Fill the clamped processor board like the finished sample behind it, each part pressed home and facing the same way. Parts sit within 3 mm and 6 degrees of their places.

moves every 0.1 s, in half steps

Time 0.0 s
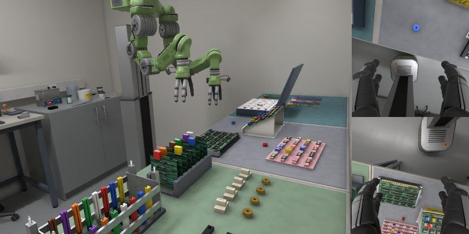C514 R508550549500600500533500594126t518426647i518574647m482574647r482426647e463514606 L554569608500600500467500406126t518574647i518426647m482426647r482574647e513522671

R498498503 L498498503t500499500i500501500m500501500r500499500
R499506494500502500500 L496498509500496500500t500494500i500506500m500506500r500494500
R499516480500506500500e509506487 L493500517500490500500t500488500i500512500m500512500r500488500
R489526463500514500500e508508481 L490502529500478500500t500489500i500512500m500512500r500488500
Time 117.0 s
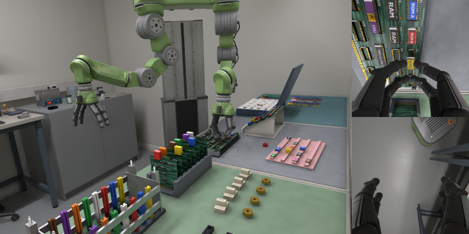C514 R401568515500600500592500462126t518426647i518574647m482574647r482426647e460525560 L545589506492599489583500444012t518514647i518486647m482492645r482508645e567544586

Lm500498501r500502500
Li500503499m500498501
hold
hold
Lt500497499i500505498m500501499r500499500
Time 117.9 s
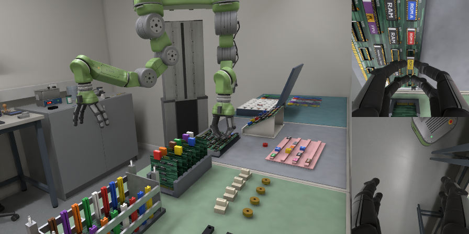C514 R401568515500600500592500462126t518426647i518574647m482574647r482426647e460525560 L546589506492599489583500444012t518514647i518486647m482492645r482509645e567544586

Lt500497499i500505499m500499501
Li500504499m500498501r500501500
Lt500498499m500498501
Lr500502500
Li500503498m500498500
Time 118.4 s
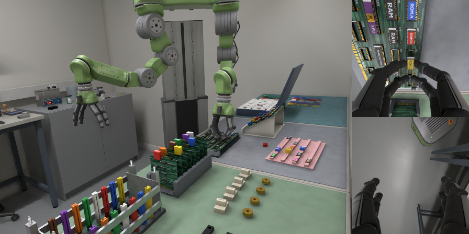C514 R401568515500600500592500462126t518426647i518574647m482574647r482426647e460525560 L546589506492599489583500444012t518514647i518486647m482491646r482509645e567544586

Li500503499r500502501
hold
Lt500497499i500505499m500501500r500499500
Lt500496499i500507498m500503499r500497499
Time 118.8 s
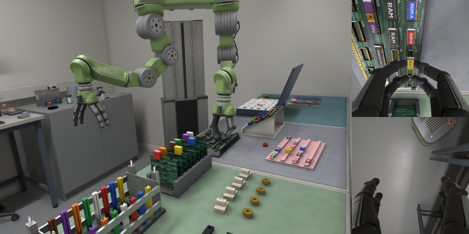C514 R401568515500600500592500462126t518426647i518574647m482574647r482426647e460525560 L546589506492599489583500444012t518514647i518486647m482489646r482511646e567544586

Li500506498
L503502506i500505498m500501499r500499499
L506506508500498500500i500504498m500499500
L507510510t500497499i500503499m500498501r500501501
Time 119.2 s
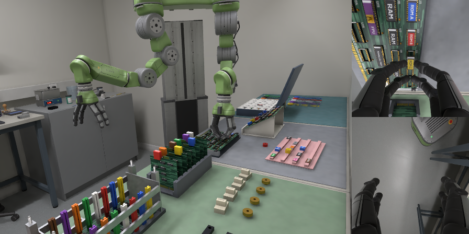C514 R401568515500600500592500462126t518426647i518574647m482574647r482426647e460525560 L546589506492599489583500445012t518514647i518486647m482492645r482508645e567544587

L506510508r500502501
L503510506t500498499
L501508504
L500508503i500503499m500499500
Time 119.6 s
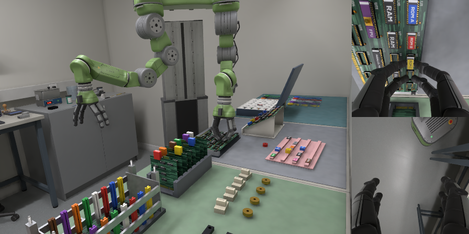C514 R401568515500600500592500462126t518426647i518574647m482574647r482426647e460525560 L547592507493599489584500445012t518514647i518485647m482490646r482510646e567544588

L501506501t500499499i500502499
L501504501t500499500i500501500
L501502501t500501500i500499500
Lt500501500i500498500m500499500r500501500
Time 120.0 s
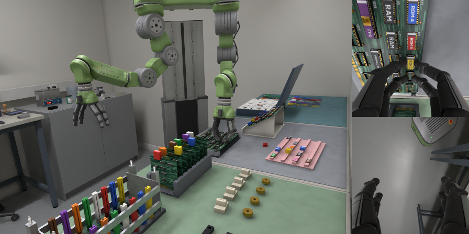C514 R401568515500600500592500462126t518426647i518574647m482574647r482426647e460525560 L547593507493599489584500445013t518515647i518485647m482489646r482510646e567544588

Lt500502500i500498500m500498500r500503500
Lt500503500i500497500m500497500r500504500
Lt500504500i500496500m500496500r500504500
Lt500504500i500495500
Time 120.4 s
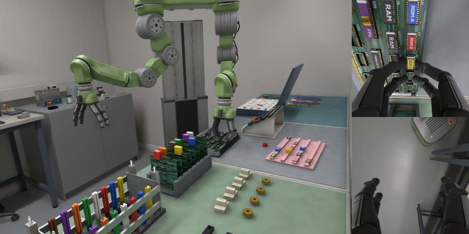C514 R401568515500600500592500462126t518426647i518574647m482574647r482426647e460525560 L547593507493599489584500445018t518517647i518483647m482487646r482514646e567545588

hold
L501492501t500502500i500497500
L501484501t500498500i500502500m500501501r500499501
L501482501t500495500i500504500m500503501r500497501
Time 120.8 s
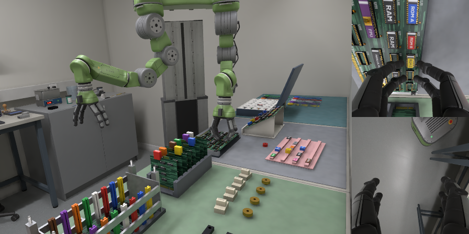C514 R401568515500600500592500462126t518426647i518574647m482574647r482426647e460525560 L547591507493599489584500445024t518520647i518480647m482485646r482515646e567544588

L500484503r500496501
L500488500t500495500i500505500m500505500r500495500
Lt500495500i500505500m500505500r500494500
L500500500t500495500i500505500m500505500r500494500
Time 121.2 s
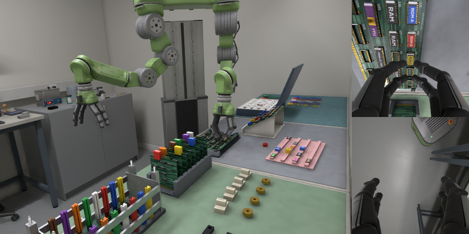C514 R401568515500600500592500462126t518426647i518574647m482574647r482426647e460525560 L547589507493599489584500445012t518513647i518485647m482489647r482510647e567544587

L500504500t500495500i500505500m500505500r500494500
L500506500t500495500i500505500m500505500
L500508503t500495500i500505500
L500510503t500495500i500505500
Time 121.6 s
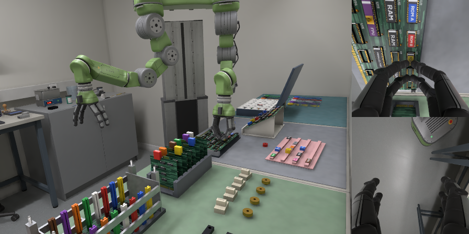C514 R401568515500600500592500462126t518426647i518574647m482574647r482426647e460525560 L546590507493599489584500445001t518508647i518490647m482493647r482506648e567544587

L501514504t500497500i500505500
L501516504t500496498i500505498m500507497r500492497
L503522506t500495497i500507496m500509496r500490495
L503528506
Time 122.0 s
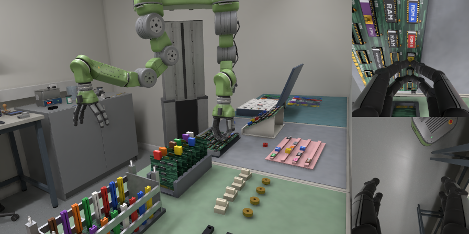C514 R401568516500600500592500462126t518426647i518574647m482574647r482426647e460525560 L546591507493599488584499445000t518507647i518491647m482494647r482506647e567544588

L501530507r500491496
L501530507
L501530507501500501500
hold
hold
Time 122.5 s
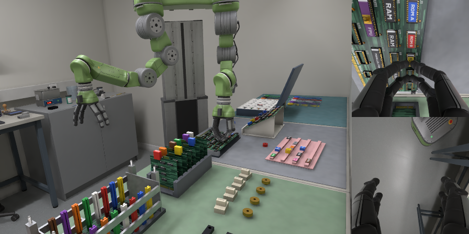C514 R401568516500600500592500462126t518426647i518574647m482574647r482426647e460525560 L546591507494599488584499445000t518506646i518490645m482494647r482505647e567544588

L501512507
L506492503t500495499
L523466486t501499499i500503499m500503497r500497497
L544446465t501506500i500496500m500495499r500506499
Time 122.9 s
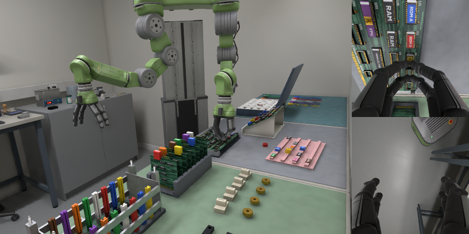C514 R401568515500600500592500462126t518426647i518574647m482574647r482426647e460525560 L548589505493599489584500445000t518505646i518492646m482494647r482506647e567544586

L565456441499502501500t500513501i500491501m500489500r500512500
L581480425500504500500i500490501m500489500r500512500
L588494415500506500500
L589498414499506499500m500496500r500504500
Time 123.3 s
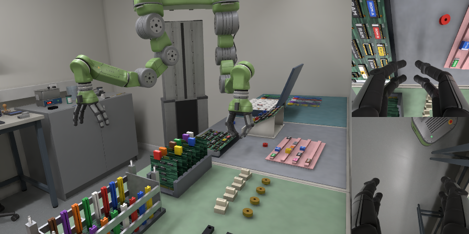C514 R401568515500600500592500462126t518426647i518574647m482574647r482426647e460525560 L563583491492599489582501443018t518517647i518483647m482483646r482517646e568541572

L588500415499506499500t500501500
L585502418499504499500
L578514428499504499500
L566528439497504500500
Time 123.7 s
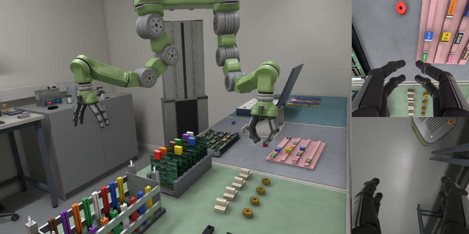C514 R401568515500600500592500462126t518426647i518574647m482574647r482426647e460525560 L581585473491599490580501440021t518518647i518482647m482482646r482518646e574536555

L541536462497504500500
L517536483
L503524500
hold
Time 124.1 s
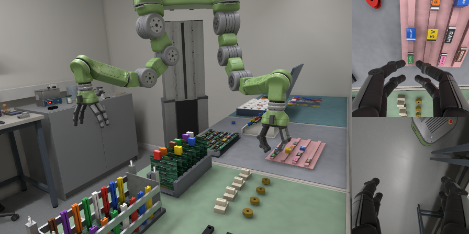C514 R401568515500600500592500462126t518426647i518574647m482574647r482426647e460525560 L586591468491599489579501438021t518518647i518482647m482482646r482518646e576535550

L500500503499500499500
hold
hold
hold
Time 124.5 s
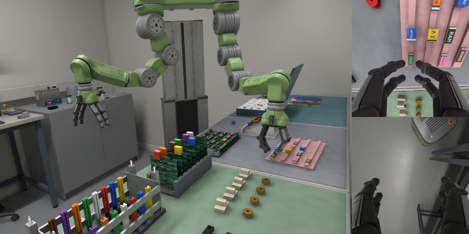C514 R401568515500600500592500462126t518426647i518574647m482574647r482426647e460525560 L586592468492599489579500438021t518518647i518482647m482482646r482518646e576535551

hold
L500498503
hold
hold
hold
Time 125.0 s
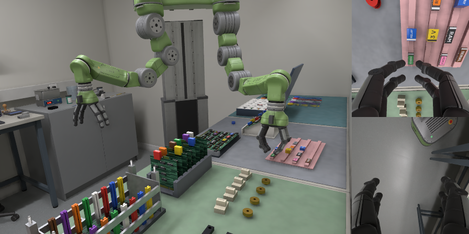C514 R401568515500600500592500462126t518426647i518574647m482574647r482426647e460525560 L586592468492599489579500438021t518518647i518482647m482482646r482518646e576535551

hold
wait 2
L501514501
L501526501
L500528503
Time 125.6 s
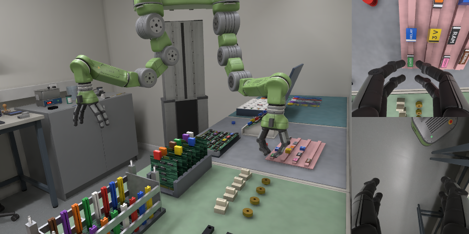C514 R401568515500600500592500462126t518426647i518574647m482574647r482426647e460525560 L586595468492599489579500438021t518518647i518482647m482482646r482518646e576536550

L500520503
L501514501
L501508501t500497500i500503500m500502500r500498500
Lt500495500i500505500m500505500r500495500
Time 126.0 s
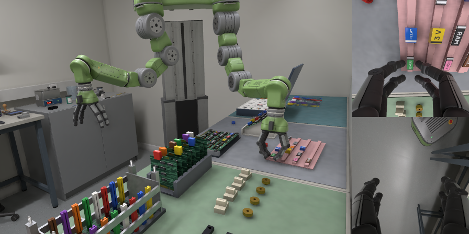C514 R401568515500600500592500462126t518426647i518574647m482574647r482426647e460525560 L586597468492599489579500438019t518517647i518482646m482483646r482517647e576536550

hold
Lt500498499i500502499m500502499r500498499
Lt500495498i500507498m500506498r500494498
hold
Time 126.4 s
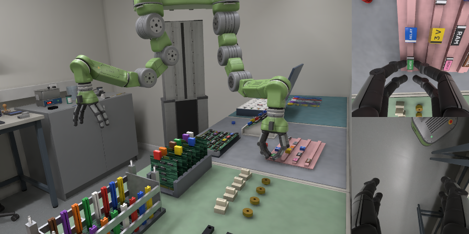C514 R401568515500600500592500462126t518426647i518574647m482574647r482426647e460525560 L587597468492599489579500438012t518514646i518485646m482488645r482512645e576536550

L499502504
L499486504
L497466506
L486438511i500505498
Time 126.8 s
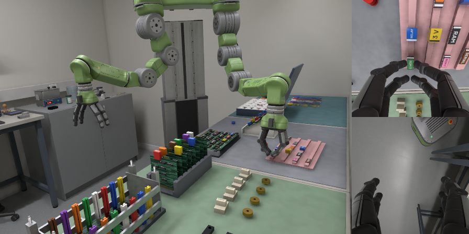C514 R401568515500600500592500462126t518426647i518574647m482574647r482426647e460525560 L586593468492599489579500438012t518514646i518486646m482491645r482509645e576536551

L468426524t500497499i500504498m500499500r500501500
L438444540500498500500i500505498
L411472555501496501500t500496499m500501500r500499500
L398490565501496501500i500506498
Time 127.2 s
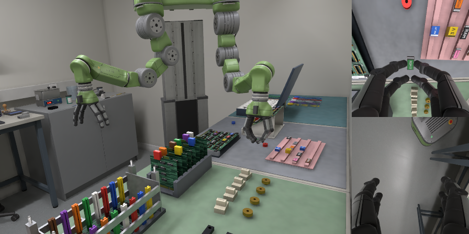C514 R401568515500600500592500462126t518426647i518574647m482574647r482426647e460525560 L572583477492599488580499440012t518514646i518486646m482491645r482509645e571537558

L397496567501496501500t500495498
L397500567501496501500
L400502564501496501500
L405508561501496501500
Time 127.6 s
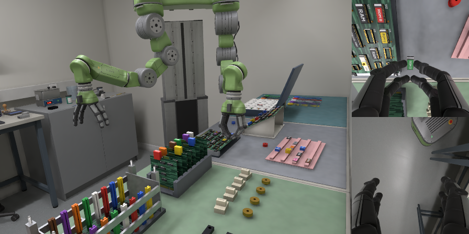C514 R401568515500600500592500462126t518426647i518574647m482574647r482426647e460525560 L550583490493599488582499442011t518513646i518486646m482492645r482508645e566541570

L417516555501496501500
L443524537501496501500
L470528521t500496499m500499500
L490520510t500497499i500505499r500501500
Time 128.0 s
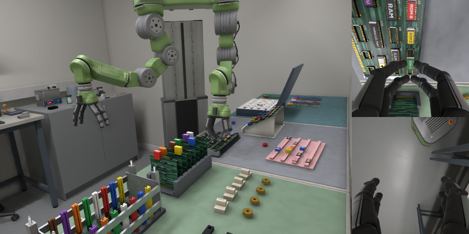C514 R401568515500600500592500462126t518426647i518574647m482574647r482426647e460525560 L540588497493599489583500444012t518513646i518486646m482492645r482508645e564543576

hold
hold
L501498501
hold
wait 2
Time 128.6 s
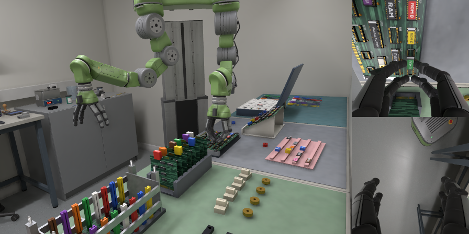C514 R401568515500600500592500462126t518426647i518574647m482574647r482426647e460525560 L540589496492599489583500444012t518513646i518485647m482491645r482509645e564543576

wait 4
L504502507
L507506510
L508510511
L507512507
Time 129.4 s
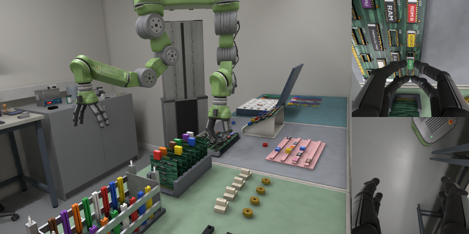C514 R401568515500600500592500462126t518426647i518574647m482574647r482426647e460525560 L540590497492599489583500444012t518513646i518485647m482491645r482509645e565543578

L504512504
L501508501
L501506501
L501504501t500498499i500504498
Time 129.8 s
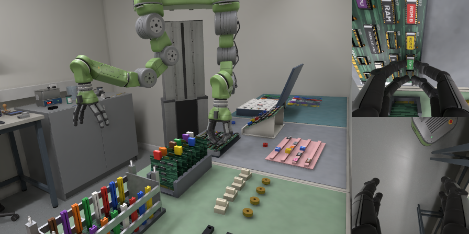C514 R401568515500600500592500462126t518426647i518574647m482574647r482426647e460525560 L541592498492599489583500444012t518513646i518485647m482491645r482509645e565544578

L500504503t500499500i500501500
Lt500501500i500499500
L503502503t500501500i500498500m500498500r500502500
Lt500502500i500498500m500497500r500503500
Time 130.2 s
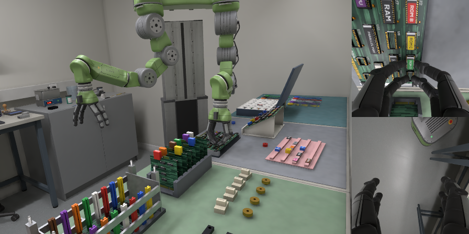C514 R401568515500600500592500462126t518426647i518574647m482574647r482426647e460525560 L541593498492599489583500444014t518515647i518484647m482491645r482509645e565544578

Lt500503500i500497500m500496500r500504500
hold
L500498503t500503500i500497500
L500492503
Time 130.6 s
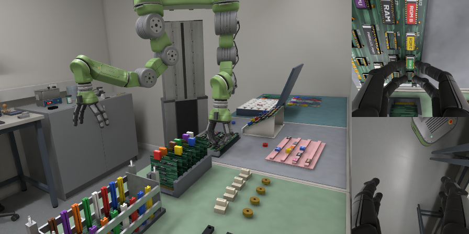C514 R401568515500600500592500462126t518426647i518574647m482574647r482426647e460525560 L541593498492599489583500444019t518517646i518482646m482487645r482513645e565544578

L501484501t500498500i500502500m500499502r500501502
L501482501t500495500i500504500m500501502r500499502
L500482500
L499488501t500495500i500504500m500504500r500496500
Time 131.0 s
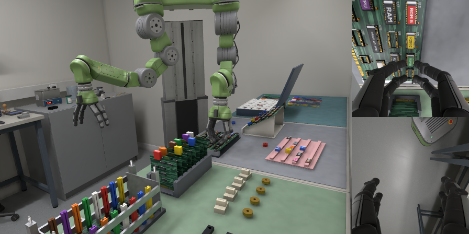C514 R401568515500600500592500462126t518426647i518574647m482574647r482426647e460525560 L541590498492599489583500444014t518514646i518484646m482487647r482513647e565543578

L500494500t500495500i500505500m500505500r500495500
L500500500t500495500m500505500r500495500
L500502500t500495500i500505500m500505500r500495500
L500506503t500495500i500505500m500505500r500495500
